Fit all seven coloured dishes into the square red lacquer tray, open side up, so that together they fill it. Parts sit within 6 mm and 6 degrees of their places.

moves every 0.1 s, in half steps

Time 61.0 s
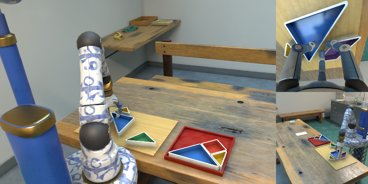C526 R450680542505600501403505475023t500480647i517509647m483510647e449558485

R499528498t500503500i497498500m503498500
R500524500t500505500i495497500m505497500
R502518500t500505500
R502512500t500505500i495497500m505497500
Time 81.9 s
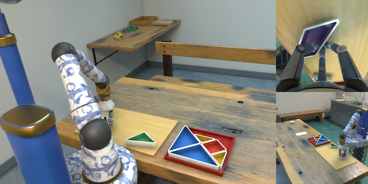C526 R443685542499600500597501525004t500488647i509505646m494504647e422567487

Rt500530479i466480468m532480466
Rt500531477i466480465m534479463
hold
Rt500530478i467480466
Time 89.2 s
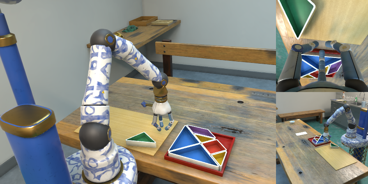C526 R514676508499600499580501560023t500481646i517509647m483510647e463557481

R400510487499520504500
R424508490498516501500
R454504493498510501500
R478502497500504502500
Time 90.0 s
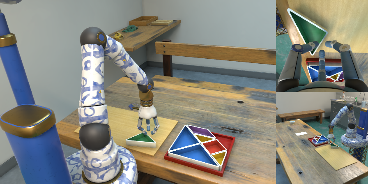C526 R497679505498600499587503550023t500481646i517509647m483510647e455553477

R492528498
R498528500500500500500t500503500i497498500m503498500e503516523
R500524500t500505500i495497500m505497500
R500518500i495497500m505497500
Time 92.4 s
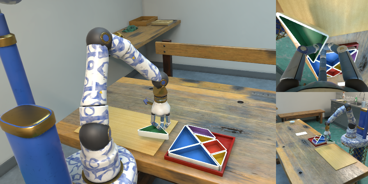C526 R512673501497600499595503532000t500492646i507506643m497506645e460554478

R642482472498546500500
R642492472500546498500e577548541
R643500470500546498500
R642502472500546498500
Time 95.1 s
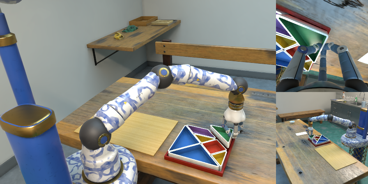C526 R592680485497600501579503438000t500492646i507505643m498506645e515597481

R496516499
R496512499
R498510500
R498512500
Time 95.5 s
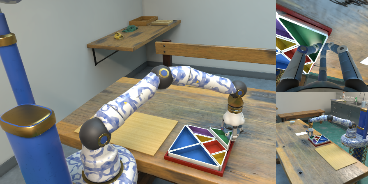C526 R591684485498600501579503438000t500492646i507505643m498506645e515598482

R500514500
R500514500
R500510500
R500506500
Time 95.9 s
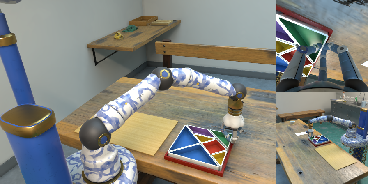C526 R591687485498600501579503438000t500492646i507505643m498506645e515599482

hold
hold
hold
R498500500t500516490i483490488m518487485
R500502500t500501500i499500500m501500500
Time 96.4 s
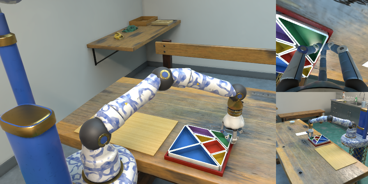C526 R591687485498600501579503438000t500492646i507506643m497507645e515600482

Rt500499500i501500500m499500500
Rt500499500i501501500m499500500
Rt500499499i501500499m499500499
Rt500498499i501501499m498501499
Rt500493500i505502501m491503500
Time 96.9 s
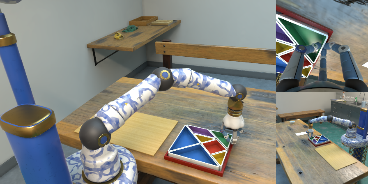C526 R591687485497600501579503438006t500489646i510507643m495508645e515600482

R498494500t500492501i506502503m488502501
R498474500501500496500t500495501
R496454501504500493500i502500502m495499501
R493434504508500483500i500500501m498499501
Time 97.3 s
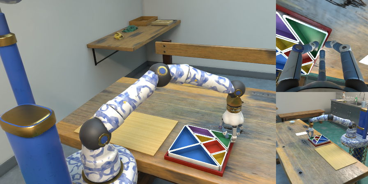C526 R591681485501600503579501438020t500482647i515509646m484510646e513595482

R489428504510502474500t500499500i501501501m499500501e439420514
R484434507513502464500m499500500
R482444506515500461500
R482448506515500461500
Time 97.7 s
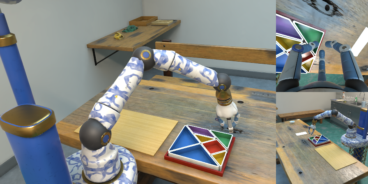C526 R589668487527595514577487437022t500481647i516510647m483509646e499578484

R482448506515500461500i501500500
R484452508514502460500
R485454505513502462500
R486462505512500468500
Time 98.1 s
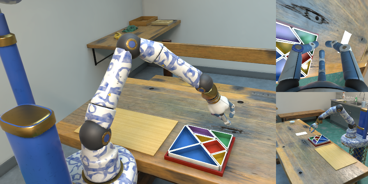C526 R586658489552582522571473435022t500481647i517509647m483509646e487562476

R489470502510500476500
R494482501505502487500
R498492500501500494500
hold
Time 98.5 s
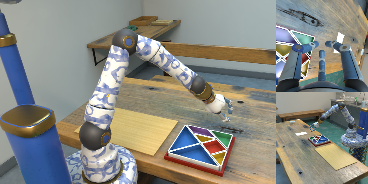C526 R585654489559577525568468434023t500481647i517509647m483509646e484556467

hold
hold
hold
hold
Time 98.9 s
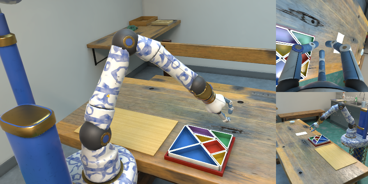C526 R585654489559577525568469434023t500481647i517509647m483509646e484556467

hold
hold
hold
hold
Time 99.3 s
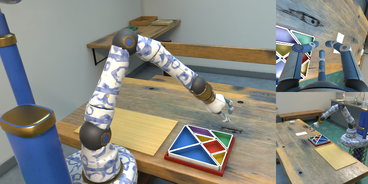C526 R585654489559577525568469434023t500481647i517509647m483509646e484556467

done
